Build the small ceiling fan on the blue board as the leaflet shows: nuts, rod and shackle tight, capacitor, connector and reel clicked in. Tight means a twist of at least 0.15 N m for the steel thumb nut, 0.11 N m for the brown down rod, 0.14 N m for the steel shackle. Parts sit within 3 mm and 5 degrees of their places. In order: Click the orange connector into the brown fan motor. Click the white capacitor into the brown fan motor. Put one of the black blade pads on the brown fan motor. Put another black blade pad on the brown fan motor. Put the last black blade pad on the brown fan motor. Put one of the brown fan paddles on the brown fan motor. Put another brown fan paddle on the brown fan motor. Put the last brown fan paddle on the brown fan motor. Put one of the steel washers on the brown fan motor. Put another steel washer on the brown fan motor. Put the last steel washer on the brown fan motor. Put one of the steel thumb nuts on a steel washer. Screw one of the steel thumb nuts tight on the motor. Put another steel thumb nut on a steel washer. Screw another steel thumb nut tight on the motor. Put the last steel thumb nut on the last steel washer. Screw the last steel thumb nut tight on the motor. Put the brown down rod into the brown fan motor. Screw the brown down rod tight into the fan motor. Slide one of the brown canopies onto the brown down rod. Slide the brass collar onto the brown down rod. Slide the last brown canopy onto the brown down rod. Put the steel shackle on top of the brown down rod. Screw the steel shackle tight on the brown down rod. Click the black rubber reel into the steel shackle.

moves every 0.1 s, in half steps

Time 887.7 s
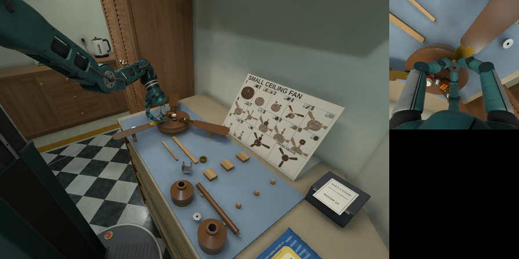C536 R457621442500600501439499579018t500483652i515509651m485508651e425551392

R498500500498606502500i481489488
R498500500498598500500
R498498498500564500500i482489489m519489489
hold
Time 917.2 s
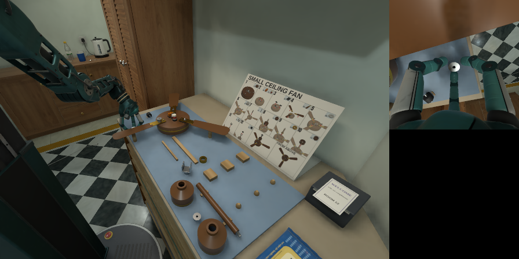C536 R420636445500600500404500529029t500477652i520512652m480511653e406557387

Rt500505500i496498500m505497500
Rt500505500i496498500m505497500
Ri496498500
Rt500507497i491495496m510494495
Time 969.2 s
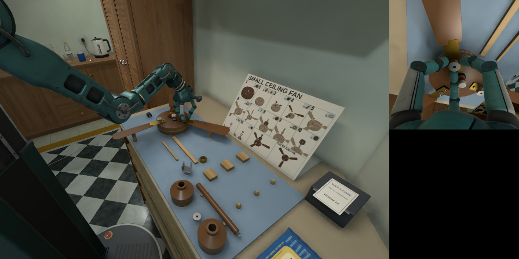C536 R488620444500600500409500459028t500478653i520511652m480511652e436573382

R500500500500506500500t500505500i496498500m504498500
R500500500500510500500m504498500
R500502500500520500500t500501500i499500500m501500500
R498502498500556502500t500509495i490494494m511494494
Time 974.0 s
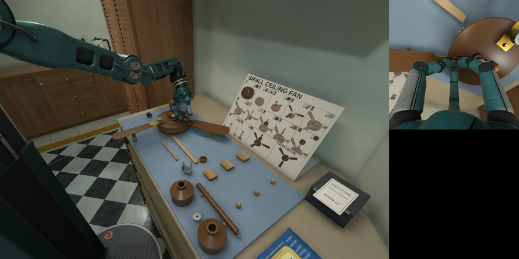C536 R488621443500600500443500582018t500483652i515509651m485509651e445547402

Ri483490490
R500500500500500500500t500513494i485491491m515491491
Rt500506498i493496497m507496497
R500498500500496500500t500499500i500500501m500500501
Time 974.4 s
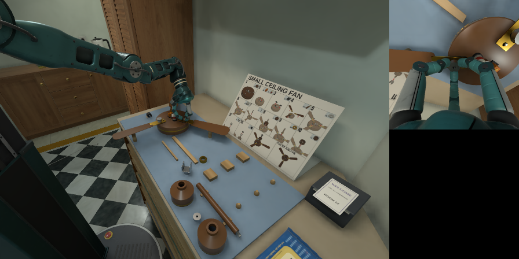C536 R487620443500600500443500582018t500482652i515509651m485509651e445547402

R500498500500492500500i501500500m499500500
R500498500500488500500t500499499i501501499m499501499
R500500500500464500500t500498500i502501499m499501499
R500500500500432500500t500497500i503502500m497502500
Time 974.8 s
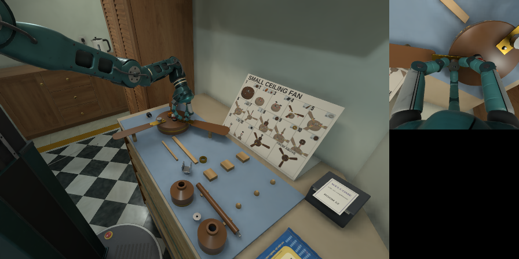C536 R488620444500600500432500573023t500480652i517510652m483510651e443552400

R500500498500412500500t500497500i502501500
R500500498500398500500m498501500
R500500498500386500500i501501500m499501500
R500500498500382500500t500499500i502501500m499501500
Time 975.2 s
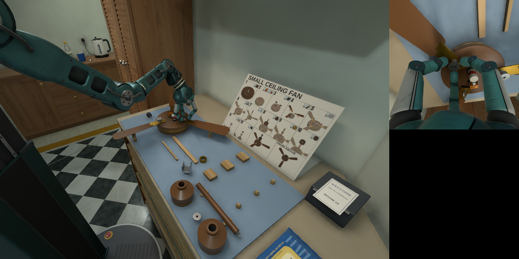C536 R487620444499600500402499519029t500477652i519511652m480511652e437567388

R502500498500392498500t500499501
R502500500502434498500t500499501
R502500500i501500501
hold
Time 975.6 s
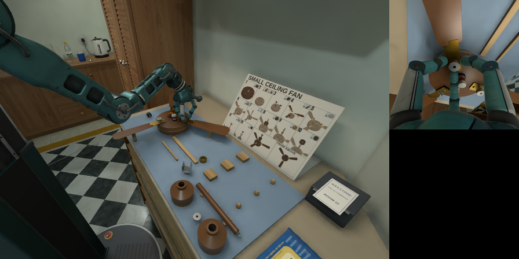C536 R488620443500600500409500459032t500476653i521512652m479512652e436573381

R500500500500500500500m499500501
hold
hold
R500500498500502500500t500504500i496498500m503498500
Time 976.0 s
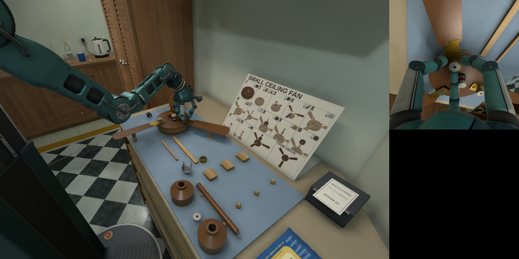C536 R488620443501600500409501459032t500476653i521512653m479512653e436573381

R500500500500504500500t500505500i495497500m505497500
R498500500500504500500t500506500i495497500m505497500
R498500500500506500500t500505500i495497500m505497500
R500502500500510500500t500507497i492495496m508495496
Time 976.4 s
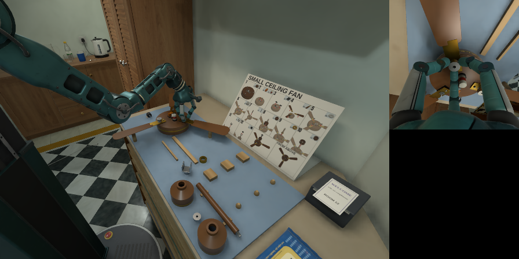C536 R488620443501600500408501462022t500481653i517510653m483510653e436573381

R500502500500520502500t500513494i484491491m516491491
R498502500500556502500t500514492i481489488m518490488
R498502500500594500500t500513494i484491491m515491491
R498502500498614500500i484491491
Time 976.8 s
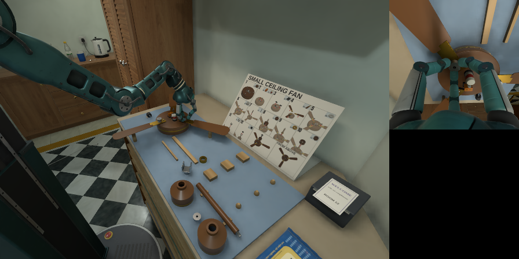C536 R488620443500600501401500510018t500483652i515509652m485509652e437569386

R498500500498616500500t500514493i481489489m517490490
R500500500498600500500t500515492i481489488m518490489
R500500500500582500500
R498500500500572500500i480488487
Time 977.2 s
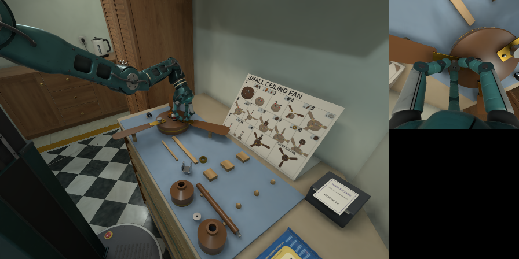C536 R488621443500600501430500572018t500483652i515509652m485508652e442555398

R498500500500550500500t500516492i479487487m519489488
R498500500498524500500t500517491i478487486m520488487
hold
hold
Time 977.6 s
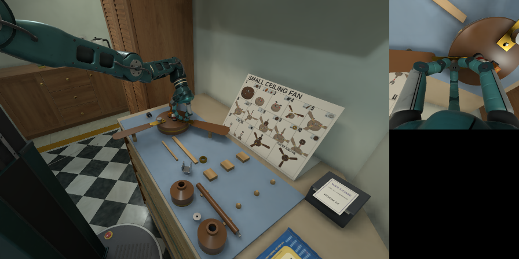C536 R488621443500600500443501582018t500483652i515509652m485508651e445546403

R500498500500498500500t500515492i480488488m519489489
R500498500500494500500t500507497i491494495m509495496
R498498500500490500500t500499500i499500500m500500501
R498498500500482500500t500499500i501500500m499500500
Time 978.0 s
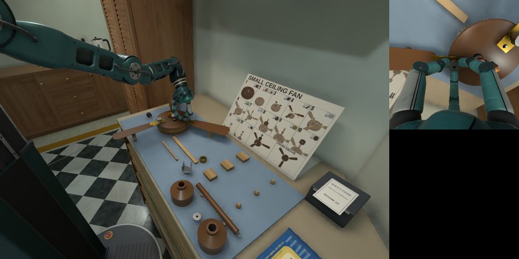C536 R488620443500600500439501579021t500481652i516509652m484509653e445548402

R498498500500454502500t500499500i501501500m499501500
R500500500502426502500t500499500i502501500m499501499
R500500500502406500500t500497499i503502499m497502499
R500500498500392500500t500496499
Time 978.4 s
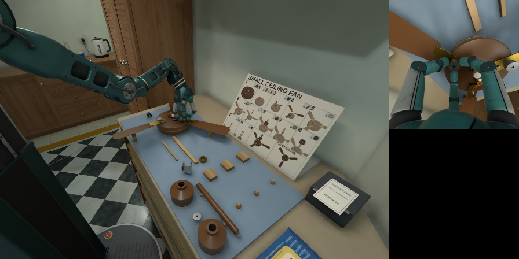C536 R487620444499600500406499534026t500479652i519511652m482510652e439561394

R500500498500384500500t500498500
R502500498500382498500
R502500498502404498500t500499501i501501501m499501501
R502500500502448498500m498501501
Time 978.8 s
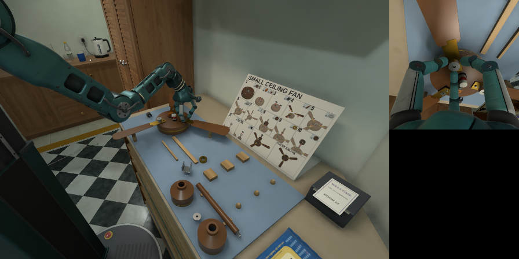C536 R488620443500600500408500461030t500477652i520512652m480512652e436572382

Ri501501501
Rt500499500
hold
hold
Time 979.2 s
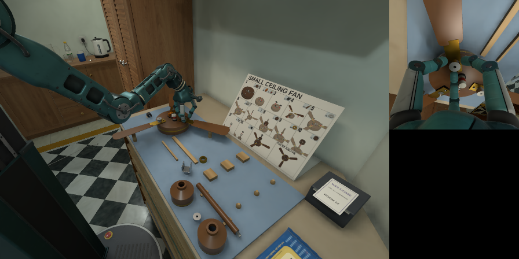C536 R488620444501600500409501458032t500476652i521512653m479512652e436573381

R500500498500502502500t500502500i498499500m502499500
R500500498500504502500t500505500i495497500m504498500
R500500500500506500500
R498500500500506500500t500505500i495497500m504498500
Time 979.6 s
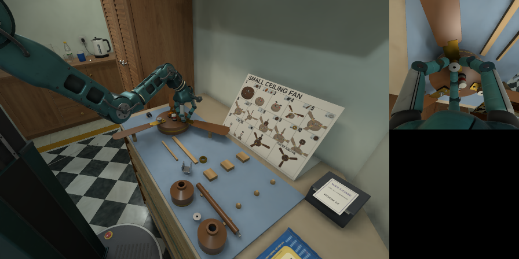C536 R488620443500600500408500461024t500480652i517510653m482510652e436573381

R498500500500508500500t500501500i499499500m501500500
R500500500500518500500t500506497i491495495m508495496
R500502500500556500500t500512494i483490490m516491491
R500502502500596500500t500512494
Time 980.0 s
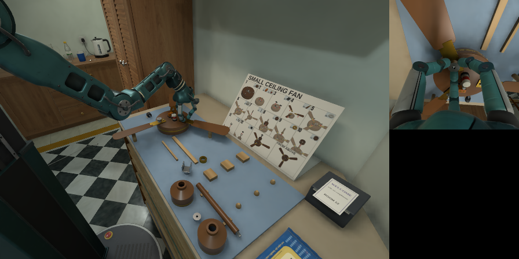C536 R488621443500600500401500489019t500483651i515509652m484509651e436571384

R500500502498614500500t500514493i481489489m518489489
R500500502498614500500t500516491i478487485m522487486
R500500502500600498500t500519490i475486483m524486484
R500498502500584498500t500521488i473484480m527485481
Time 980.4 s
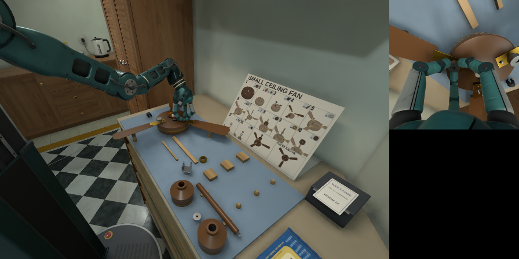C536 R487621443500600500421500562018t500483651i515508651m485509651e440559395

R500498502500574500500
R502498502500550502500
R502498502500522500500i473485481
R502498502500506500500
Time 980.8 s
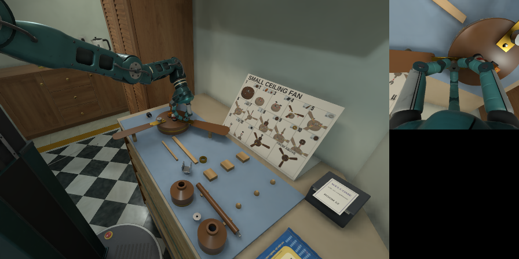C536 R487621443500600500443500582017t500484651i515508651m485509651e445547402

hold
hold
R502498502500498500500t500518490i475486483m525486483
R502496502500494500500t500508496i488493494m512493494
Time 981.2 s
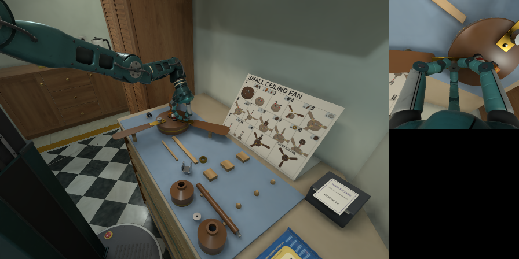C536 R487621443500600500442500582017t500483651i515508651m485509651e445547402

R502496502500490500500t500499500i500500501m500500501
R500498502500482500500t500499500i501500500m499500500
R500498502500454500500t500499499i501501499m499501499
R500500502500426500500t500499499m498501499
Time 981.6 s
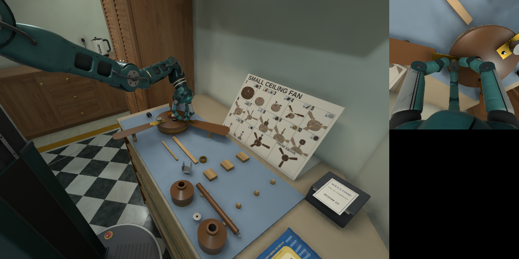C536 R488620444500600500424500565023t500480651i517510652m483510651e443553399

R500500500500406500500t500499499i501501499m497502500
R500500498500392500500m498501500
R499500496500384500500t500499500
R499500496500382500500i501500500
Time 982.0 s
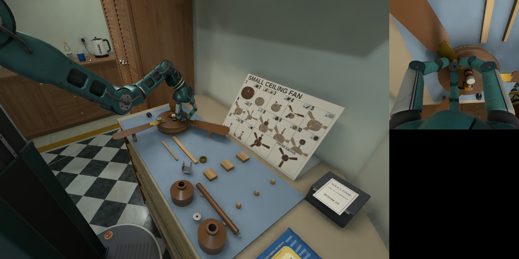C536 R487620444500600499400500491026t500479651i518510651m481511651e437568387

R502500498502404500500
R502500500502448498500i501501500
Rt500498501i502501501m498501501
Ri502501501
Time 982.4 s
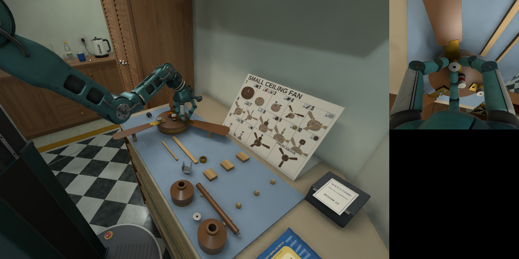C536 R488620443501600500409501458027t500478651i519511651m481511651e436573381

Rt500497501i502501501m498501501
Rt500498501
Rt500500501i499499500m501499500
R500500498500502502500t500503500i496498500m504498500
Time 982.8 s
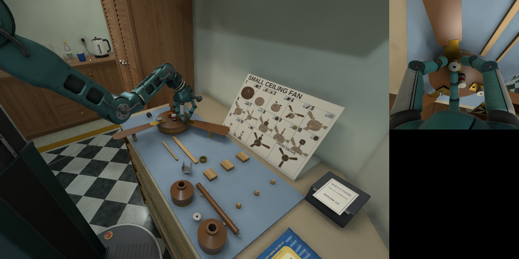C536 R488620443501600500409501459030t500476652i520512652m480512652e436573381

R500500500500504502500t500504500
R500500500500506500500t500505500i496498500m504498500
Rt500504500i496498500m504498500
R500500500500508500500t500499500i499499500m501500500
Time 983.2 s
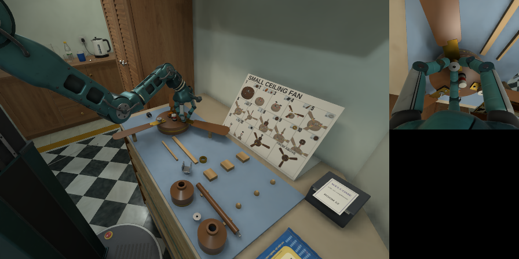C536 R487620443500600500408500462022t500481652i517510653m483510653e436573381

R500502500500518500500t500507496i489494494m510494494
R500504500500552500500t500516492i479488487m521488487
R500502500498590500500t500516492i480488487
R502500502498612500500t500516492i480488487m520488487
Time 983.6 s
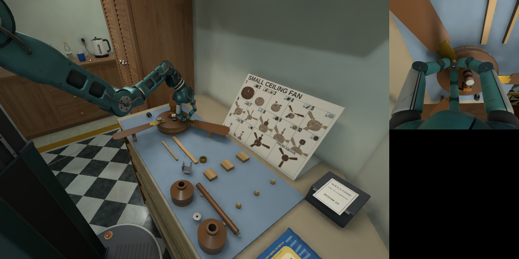C536 R487621443500600500400500508018t500482651i514508651m485509651e437569386

R502500502500616500500t500518490i477487485m523487485
R502500500500602498500t500520489i475485483m525485483
R502500500500584500500t500521488i474485481m526485482
R502500500500574500500
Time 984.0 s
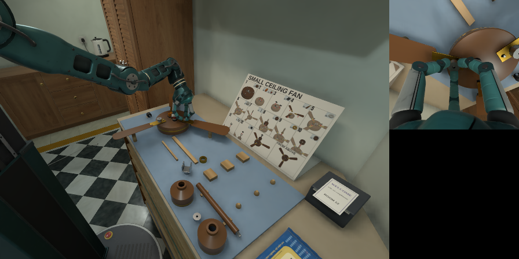C536 R487621444500600500425500566017t500482651i514508651m486508651e442555398

R502500500500552500500
R502498498500524500500
hold
hold
Rt500515492i481489488m519489488
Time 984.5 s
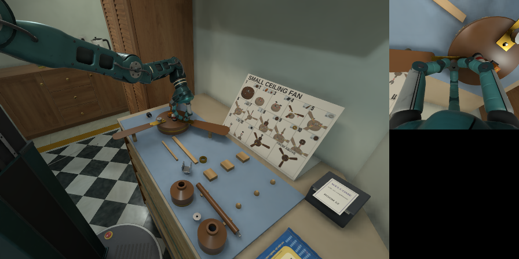C536 R487621444501600500443500582017t500482651i514508651m485508651e445547402

Rt500505498i494497497m506497497
Rt500499500i501500500m499500500
Rt500499500
R500500500t500498500i501501500m499501500
Rt500498500i501501500m499501500
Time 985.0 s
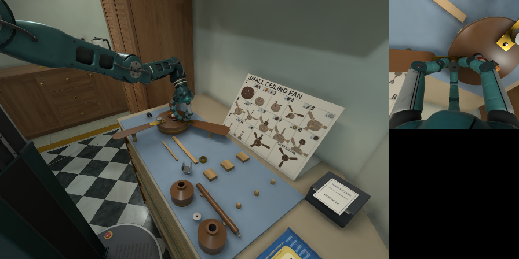C536 R487620443501600500443500582022t500480651i517510652m483510652e445547402

Rt500497500i502501500m498501500
Rt500499500
hold
R500500500t500499500i503501500m498501500
Rt500497501m497501501
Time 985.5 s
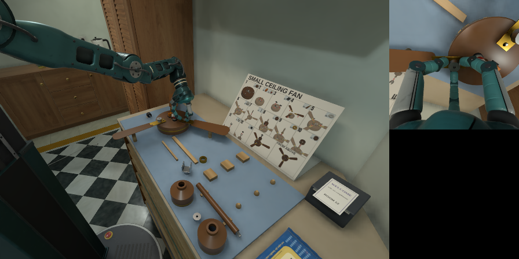C536 R488621443501600500443500582027t500478651i519511652m481511652e445547402

Ri503502501
Rt500498501
Rm499501500
Rt500499500
Rt500497500i503502500m497502500
R500496500t500491500i507504500m492504500
R500492500t500486500i512507500m488507500
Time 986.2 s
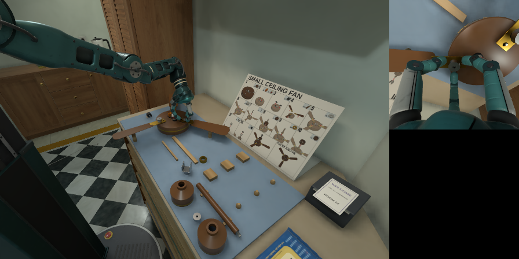C536 R488620444500600500443500582040t500472652i524514653m476514652e445547402

R500484500t500484500i515508500m485508500
R500478498t500483500i516509500m484509500
R504476499500496502500t500483500i516509500m484509500
R510476499503490504500t500486500i513508500m487508500
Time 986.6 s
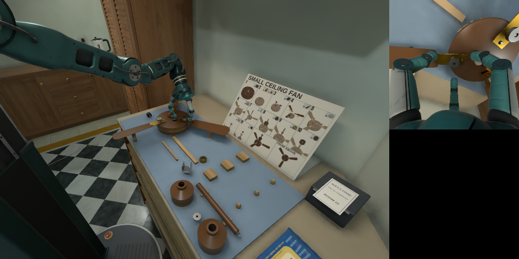C536 R488616443500600500442500581081t500450653i542524653m458524653e445549401

R520480497505480505500
R525490494505470507500t500496500
R531498492505464507500
R537502489505460507500
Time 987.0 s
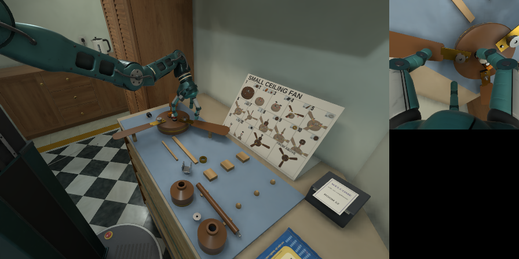C536 R492613443495600503429495571099t500442653i550529653m450529653e447552397

R538506484505456505500
R540506482504454501500
R540506482502456498500
R540508482501456496500
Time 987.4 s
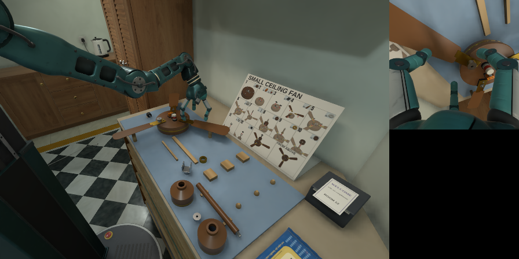C536 R501615439491600503409491541099t500442653i550529653m450529653e450556392

R540510480501456494500
R538514481499458492500
R534512485499462490500
R527512488499470490500
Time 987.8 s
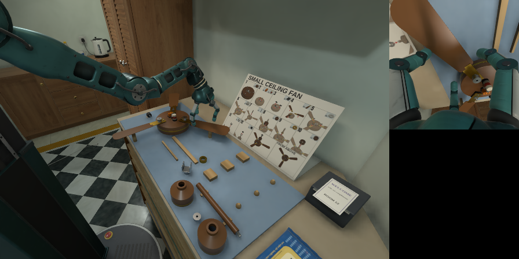C536 R509617435496600500401496511099t500442653i550529653m450529653e451560387

R519508493501478492500
R512504496501486496500
R506500499500494498500
R502500500
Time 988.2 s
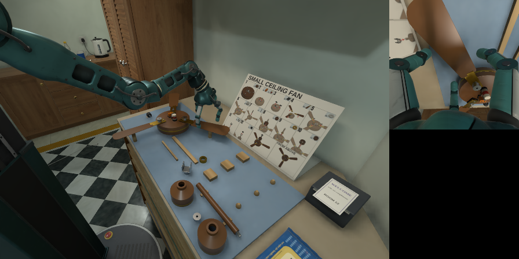C536 R512618434499600500400499499099t500442653i550529653m450529653e451562385

hold
hold
hold
R498512500
R498524500
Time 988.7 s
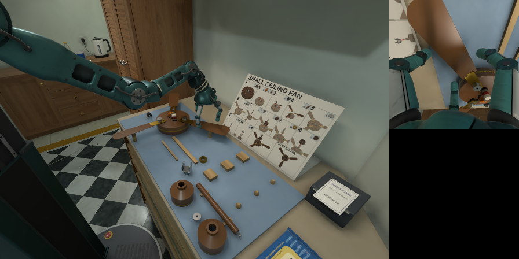C536 R512619434500600500400500499099t500442653i550529653m450529653e451562385

R500528502
R503526504502500500500
R503516506
R503508506
